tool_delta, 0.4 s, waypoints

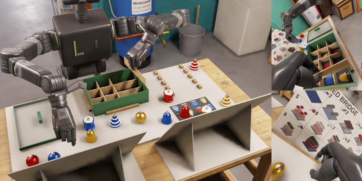R -252 888 809, 1 100 -4, 38 -4 -93, 17, tips 15 25 124, 15 69 126, 7 43 74, -10 41 66, -21 39 60. L -17 837 1204, -5 100 1, 78 4 63, 0, tips 15 -38 124, 17 -51 126, 6 -45 63, -10 -43 56, -22 -42 51. Base. Camera 1852, -1 63 78, 100 1 0

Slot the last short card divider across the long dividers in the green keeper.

R499500501500500500499i500500500m500500500r500500500l501500499 L499456512500501521500t501491497i501509497m500500500r500499500l500500500 B500500500
